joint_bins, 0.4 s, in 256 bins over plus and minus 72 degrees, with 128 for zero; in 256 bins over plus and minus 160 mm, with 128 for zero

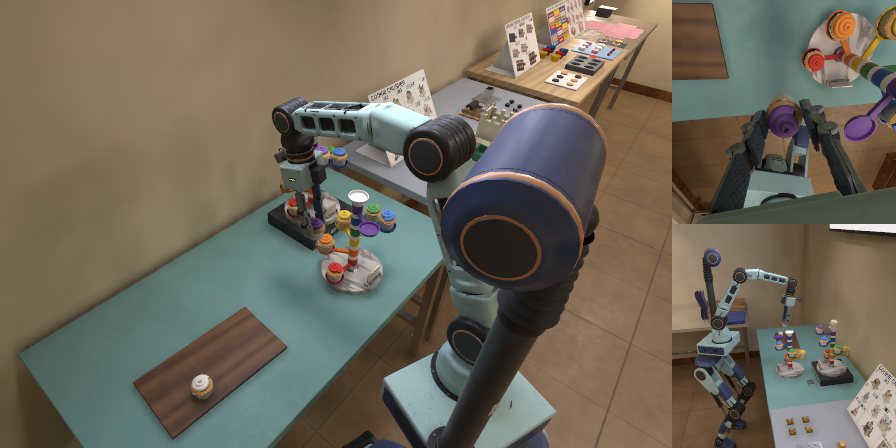R joints -15 24 5 82 -5 85 -12, 479 137 315, -17 -11 -98, 54 -84 0, 45. Torso joints 326. Base. Camera -244 498 996, 66 -39 -64, -48 -88 4

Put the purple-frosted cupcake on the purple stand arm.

142 119 120 134 131 132 127 81 128 128 128 128
